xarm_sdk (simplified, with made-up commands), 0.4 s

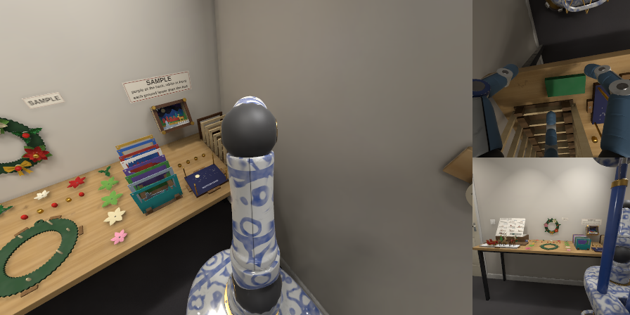R 397 -273 53, 0 -1 -100, 68 73 0, 108, tips 0 -62 146, 54 31 147, -54 31 146. Base. Head -38 42. Camera 6 100 613, 59 -46 -67, -61 -79 0
arm.set_servo_cartesian([397.4, -273.3, 52.8, -179.8, 0.2, 137.3])
arm.set_gripper_position(643)
arm.move_thumb(0.0, -61.5, 146.3)
arm.move_index(53.5, 31.1, 146.8)
arm.move_middle(-53.8, 30.7, 146.5)
base.move(0.0, 0.0, 0.0)
head.move(-37.9, 42.1)

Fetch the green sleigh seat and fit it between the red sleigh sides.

arm.set_servo_cartesian([395.2, -270.1, 54.0, -179.9, -0.2, 109.9])
arm.move_thumb(0.0, -61.2, 147.1)
arm.move_index(53.9, 31.2, 146.8)
arm.move_middle(-53.9, 30.7, 146.4)
base.move(0.0, -0.2, 0.0)
